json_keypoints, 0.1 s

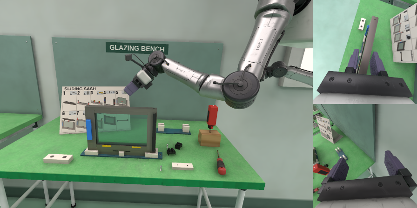R 329 -115 366, 85 40 -34, 42 -91 0, 94. L 339 669 323, 29 66 -70, 91 -41 0, 32. Base. Camera -320 907 455, 84 -48 -26, -49 -87 4
{"right": {"points": [226.8, -163.1, 407.1, 305.0, -63.8, 366.2, 353.2, -167.1, 366.3]}, "left": {"points": [303.6, 590.3, 406.6, 362.2, 658.4, 322.9, 315.0, 679.7, 323.2]}, "base": [0.0, 0.0, 0.000]}

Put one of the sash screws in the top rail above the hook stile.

{"right": {"points": [226.5, -163.4, 406.9, 304.7, -64.2, 366.0, 352.8, -167.5, 366.1]}, "left": {"points": [271.9, 559.0, 423.8, 321.9, 635.4, 341.7, 272.4, 650.7, 342.1]}, "base": [0.1, 0.0, 0.000]}
